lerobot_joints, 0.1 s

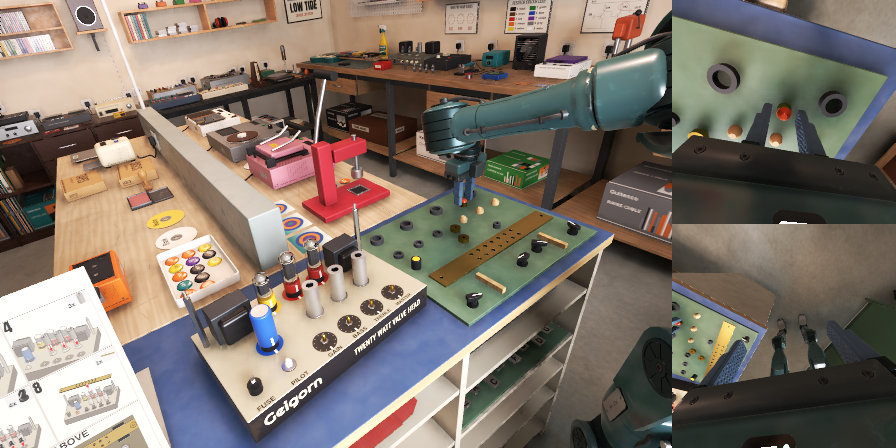R joints 102 12 -85 79 -80 99 -112, 481 -10 324, 0 0 -100, 0 -100 0, 110. L joints 56 59 -72 77 76 -75 63, 480 422 33, -1 0 -100, 73 -69 0, 33. Torso joints 500. Base. Camera -475 520 542, 82 24 -52, 21 -97 -12
{"right_j1.pos": 101.7, "right_j2.pos": 12.4, "right_j3.pos": -85.0, "right_j4.pos": 78.8, "right_j5.pos": -80.1, "right_j6.pos": 99.4, "right_j7.pos": -112.2, "right_grip.pos": 100, "left_j1.pos": 56.1, "left_j2.pos": 59.2, "left_j3.pos": -71.7, "left_j4.pos": 76.5, "left_j5.pos": 76.2, "left_j6.pos": -75.4, "left_j7.pos": 63.0, "left_grip.pos": 30, "t1.pos": 500.3, "forward.pos": 0.0, "left.pos": 0.0, "turn_left.pos": 0.0}

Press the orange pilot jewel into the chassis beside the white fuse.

{"right_j1.pos": 101.7, "right_j2.pos": 12.4, "right_j3.pos": -85.0, "right_j4.pos": 78.8, "right_j5.pos": -80.1, "right_j6.pos": 99.4, "right_j7.pos": -112.2, "right_grip.pos": 100, "left_j1.pos": 55.1, "left_j2.pos": 58.9, "left_j3.pos": -71.7, "left_j4.pos": 75.9, "left_j5.pos": 75.9, "left_j6.pos": -73.8, "left_j7.pos": 62.9, "left_grip.pos": 30, "t1.pos": 500.3, "forward.pos": -0.1, "left.pos": -0.1, "turn_left.pos": 0.0}
